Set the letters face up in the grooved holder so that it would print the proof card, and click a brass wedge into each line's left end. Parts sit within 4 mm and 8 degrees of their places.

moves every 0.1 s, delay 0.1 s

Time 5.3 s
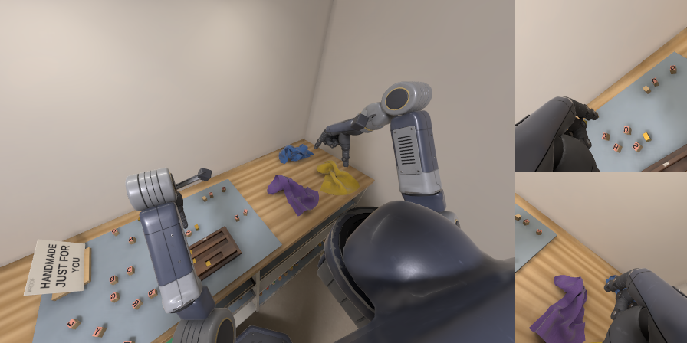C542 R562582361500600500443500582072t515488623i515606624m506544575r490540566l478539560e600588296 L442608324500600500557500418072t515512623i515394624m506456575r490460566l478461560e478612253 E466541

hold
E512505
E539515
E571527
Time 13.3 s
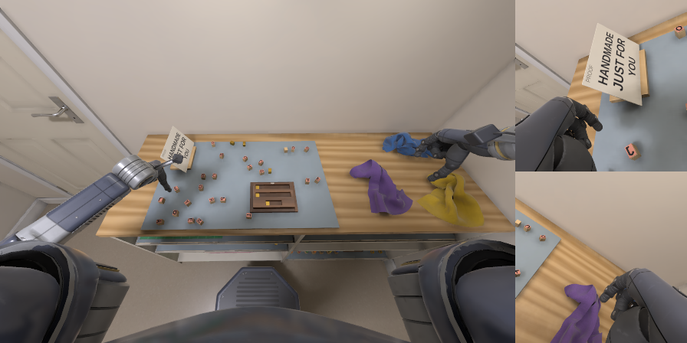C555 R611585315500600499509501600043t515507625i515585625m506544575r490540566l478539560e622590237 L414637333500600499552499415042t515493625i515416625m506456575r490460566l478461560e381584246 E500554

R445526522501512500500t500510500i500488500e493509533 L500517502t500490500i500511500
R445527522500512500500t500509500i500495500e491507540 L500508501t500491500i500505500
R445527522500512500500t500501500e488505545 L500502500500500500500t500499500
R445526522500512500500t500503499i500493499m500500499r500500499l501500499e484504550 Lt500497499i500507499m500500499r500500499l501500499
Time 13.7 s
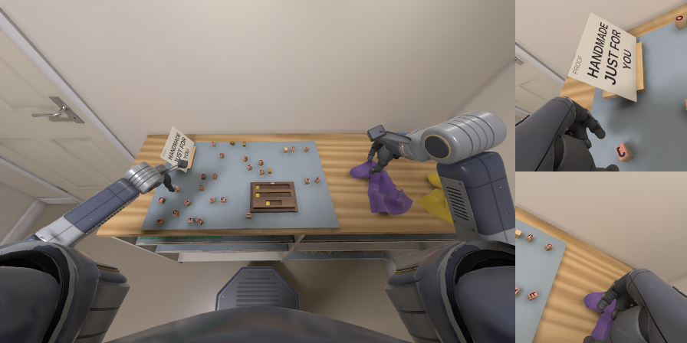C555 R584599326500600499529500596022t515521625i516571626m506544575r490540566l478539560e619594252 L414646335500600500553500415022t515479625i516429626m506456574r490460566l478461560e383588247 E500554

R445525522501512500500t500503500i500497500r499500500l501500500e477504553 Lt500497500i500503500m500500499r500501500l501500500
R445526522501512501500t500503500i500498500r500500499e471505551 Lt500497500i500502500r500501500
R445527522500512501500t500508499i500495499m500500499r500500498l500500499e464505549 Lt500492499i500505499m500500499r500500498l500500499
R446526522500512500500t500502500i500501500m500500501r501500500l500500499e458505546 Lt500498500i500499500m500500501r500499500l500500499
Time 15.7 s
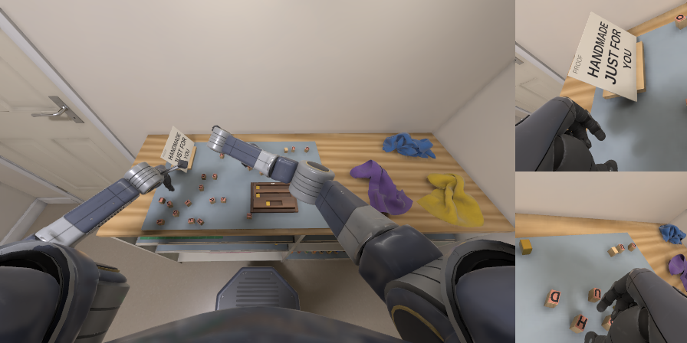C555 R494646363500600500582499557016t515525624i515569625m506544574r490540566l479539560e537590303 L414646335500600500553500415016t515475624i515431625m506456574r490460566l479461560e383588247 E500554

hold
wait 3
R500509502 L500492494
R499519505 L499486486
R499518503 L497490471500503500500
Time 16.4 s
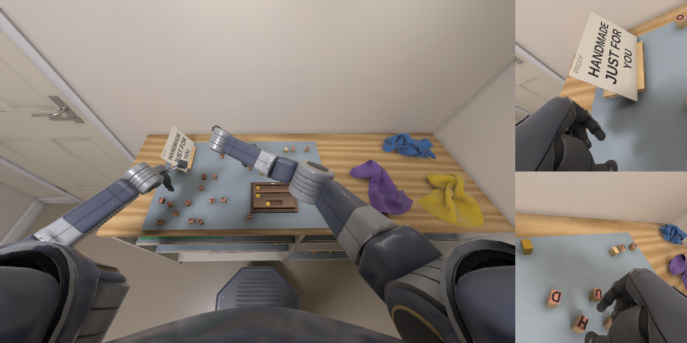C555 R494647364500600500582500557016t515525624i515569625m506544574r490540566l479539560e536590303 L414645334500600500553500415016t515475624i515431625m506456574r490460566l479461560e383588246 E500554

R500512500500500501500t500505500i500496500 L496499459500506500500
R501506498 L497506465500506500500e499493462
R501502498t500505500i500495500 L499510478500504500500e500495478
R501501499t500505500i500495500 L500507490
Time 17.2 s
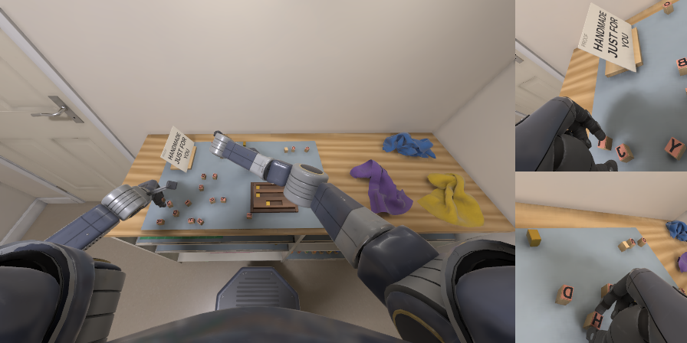C555 R493654365500600500582500557008t515531625i516563626m506544574r490540566l479539560e533591302 L412645318500600500546500411016t515475624i515431625m506456574r490460566l479461560e382584227 E500554

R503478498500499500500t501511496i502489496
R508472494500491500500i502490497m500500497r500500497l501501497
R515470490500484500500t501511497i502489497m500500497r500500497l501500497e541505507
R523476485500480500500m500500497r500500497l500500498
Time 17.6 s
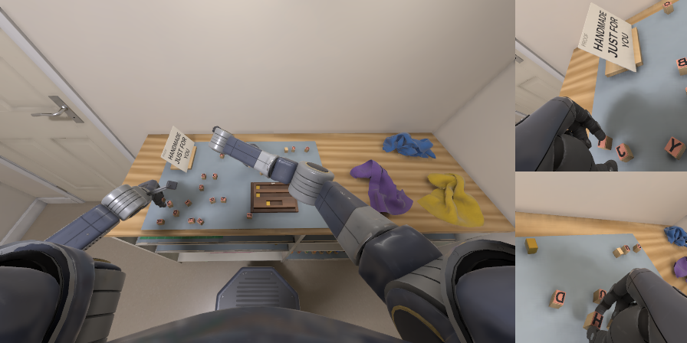C555 R494647365500600500581500559006t515532624i516562625m506544572r490540563l479539557e539591304 L412645318500600500546500411016t515475624i515431625m506456574r490460566l479461560e382584227 E500554

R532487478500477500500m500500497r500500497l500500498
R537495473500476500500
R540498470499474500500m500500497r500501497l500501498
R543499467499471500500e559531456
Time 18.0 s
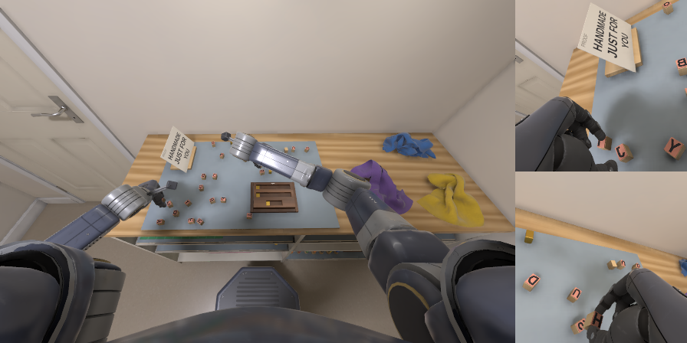C555 R507639356500600500554500584006t515532624i516562625m506544568r490540559l479540554e564598301 L412645318500600500546500411016t515475624i515431625m506456574r490460566l479461560e382584227 E500554

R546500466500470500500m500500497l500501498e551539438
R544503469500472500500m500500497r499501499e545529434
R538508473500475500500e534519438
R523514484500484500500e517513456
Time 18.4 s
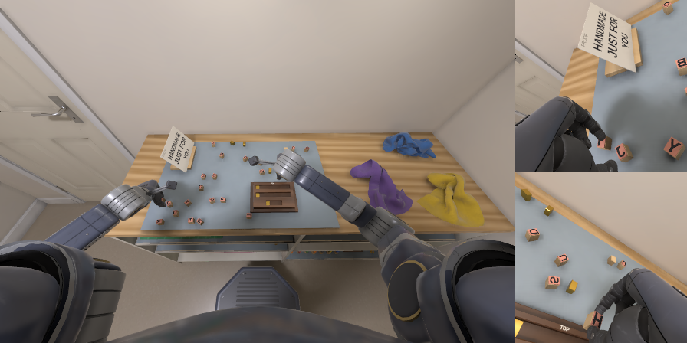C555 R526640342500600500513500599006t515532624i516562625m506544564r490541557l478541552e588612277 L412645318500600500546500411016t515475624i515431625m506456574r490460566l479461560e382584227 E500554

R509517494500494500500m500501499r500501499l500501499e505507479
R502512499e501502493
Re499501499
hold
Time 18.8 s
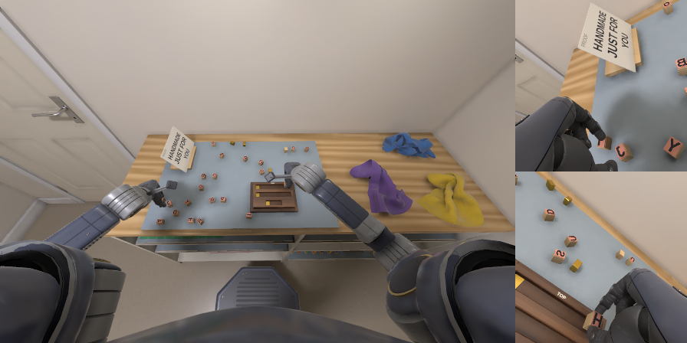C555 R532646338500600500498500600007t515532624i516562625m506545562r490542556l478542551e592616264 L412645318500600500547500411016t515475624i515431625m506456574r490460566l479461560e382584228 E500554

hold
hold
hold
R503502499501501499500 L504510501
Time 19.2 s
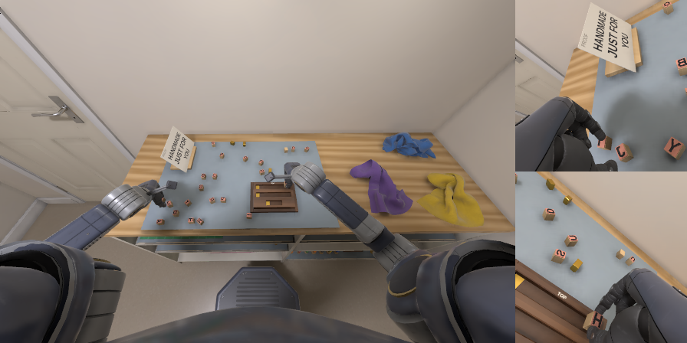C555 R532646338500600500498500600007t515532624i516562625m506545562r490542556l478542551e592616264 L412645318500600500547500411016t515475624i515431625m506456574r490460566l479461560e382584228 E500554

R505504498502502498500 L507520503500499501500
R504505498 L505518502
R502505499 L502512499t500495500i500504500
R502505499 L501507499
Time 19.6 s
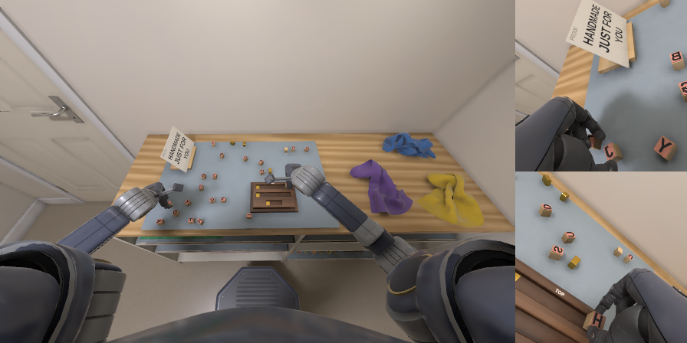C555 R533647338501600502500498600007t515532624i516562625m506545562r490542556l478542551e592617262 L414652319499600500547500412016t515475624i515431625m506456574r490460566l479461560e384589229 E500554

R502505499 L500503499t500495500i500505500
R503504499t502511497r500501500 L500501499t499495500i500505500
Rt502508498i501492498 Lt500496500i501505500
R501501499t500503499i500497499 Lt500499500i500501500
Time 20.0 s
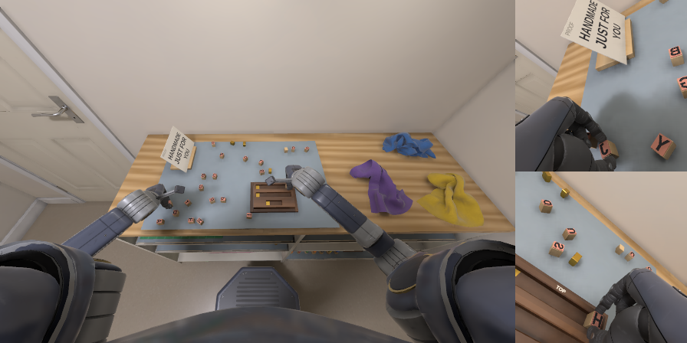C555 R534650338501600502500498600007t516532624i516562625m506545562r490542556l478542551e592617261 L414654319499600500547500412008t515470625i515436626m506457574r490460566l479461560e385590229 E500554

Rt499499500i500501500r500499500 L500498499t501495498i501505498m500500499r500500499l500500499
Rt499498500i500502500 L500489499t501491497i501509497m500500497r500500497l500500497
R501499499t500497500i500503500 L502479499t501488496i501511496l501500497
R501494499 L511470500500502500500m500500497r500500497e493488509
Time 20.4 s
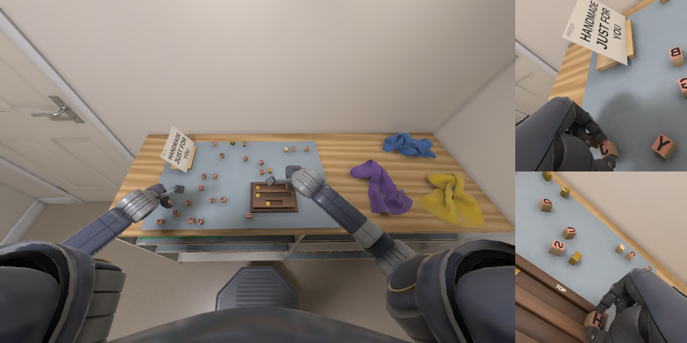C555 R534650338501600502500498600009t515531624i516564626m506545562r490542556l478542551e592617260 L413652319499600500547500412006t515469624i516438625m506456573r490460565l479461559e384589229 E500554

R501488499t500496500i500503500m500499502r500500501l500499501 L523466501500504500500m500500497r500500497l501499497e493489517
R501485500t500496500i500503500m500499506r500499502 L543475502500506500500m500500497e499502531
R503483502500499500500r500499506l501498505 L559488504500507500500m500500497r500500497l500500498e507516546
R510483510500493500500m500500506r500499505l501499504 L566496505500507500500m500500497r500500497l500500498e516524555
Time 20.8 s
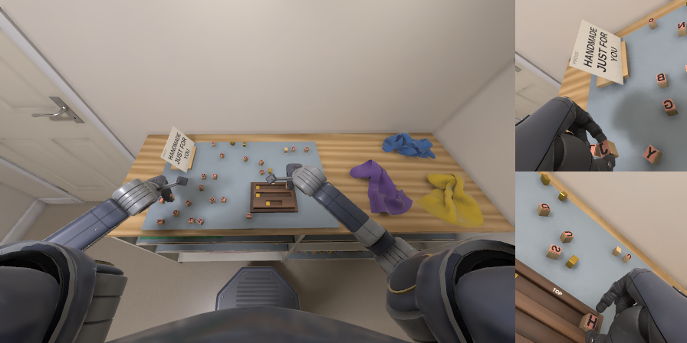C555 R534646338501600502500498600015t515526624i516568625m506544565r490542557l478541552e593617262 L424640320500600500542500409006t515468624i515438625m506456569r491460561l479460555e382587237 E500554

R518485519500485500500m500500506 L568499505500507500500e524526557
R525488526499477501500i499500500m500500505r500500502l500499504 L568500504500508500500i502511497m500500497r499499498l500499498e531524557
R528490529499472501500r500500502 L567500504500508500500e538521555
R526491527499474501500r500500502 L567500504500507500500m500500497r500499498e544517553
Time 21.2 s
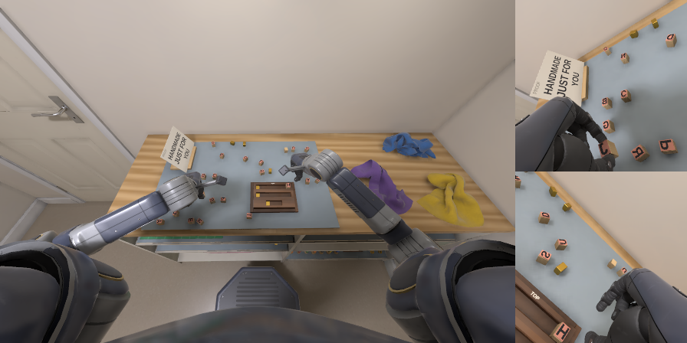C555 R541639346501600501479499598016t515525624i516569626m507544573r490541562l478540556e601609266 L453639322499600500532500405006t515468624i515438625m506456566r490460558l479460553e392597262 E500554

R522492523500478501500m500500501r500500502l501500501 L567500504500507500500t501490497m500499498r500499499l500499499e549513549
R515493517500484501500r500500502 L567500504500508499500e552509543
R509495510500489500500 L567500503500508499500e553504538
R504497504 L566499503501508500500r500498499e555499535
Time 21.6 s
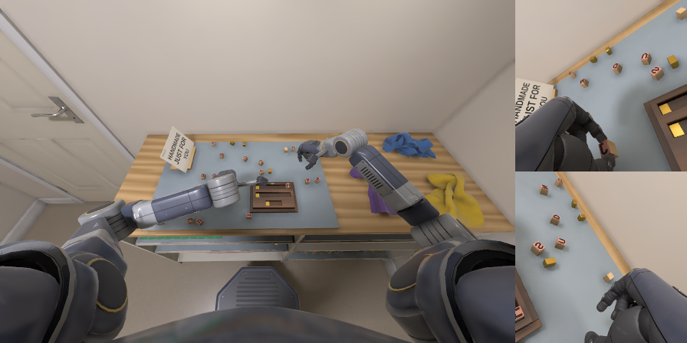C555 R550636356500600500448500585016t515525624i515569626m507544574r490540565l479539559e608598271 L483639325499600499521500402006t515468624i516438625m507455563r490459557l478459551e413604283 E500554

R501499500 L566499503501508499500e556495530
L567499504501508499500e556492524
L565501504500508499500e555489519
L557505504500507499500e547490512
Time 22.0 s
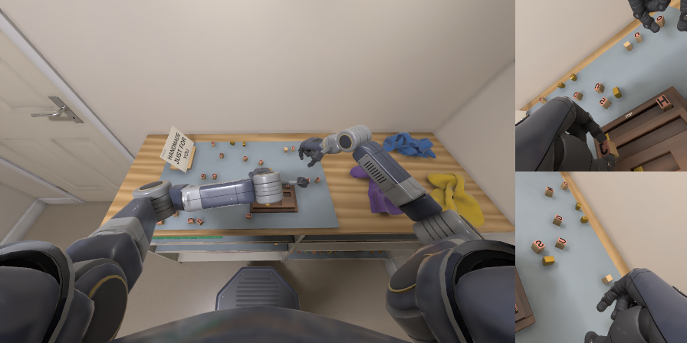C555 R552636358500600500444500583016t515525624i515569626m507544574r490540566l479539559e608597272 L512639327499600500510500400006t515468624i516438625m507455563r490457556l478458551e438602297 E500554

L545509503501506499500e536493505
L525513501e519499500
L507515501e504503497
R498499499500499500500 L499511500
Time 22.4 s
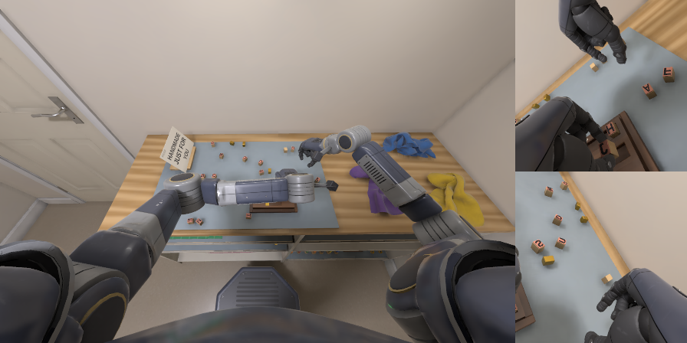C555 R551636358500600500444500583016t515525624i515569626m507544574r490540566l479539559e608597272 L532644328499600500502500400006t515468624i516438625m507455563r490457556l478458551e454599300 E500554

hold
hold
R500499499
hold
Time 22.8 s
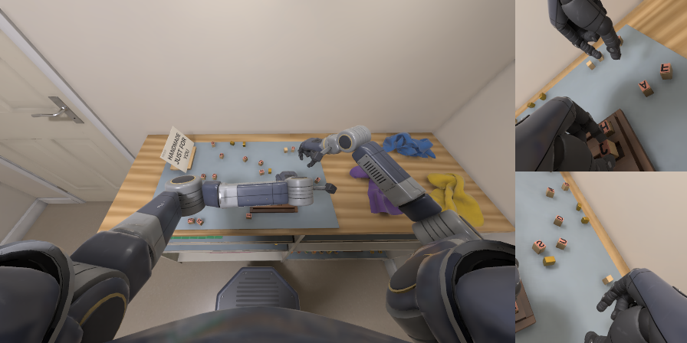C555 R551636358500600500443500582016t515525624i515569626m507544574r490540566l479539559e608597272 L532647329500600500502500400006t515468624i516438625m507455563r490457556l478458551e454600299 E500554

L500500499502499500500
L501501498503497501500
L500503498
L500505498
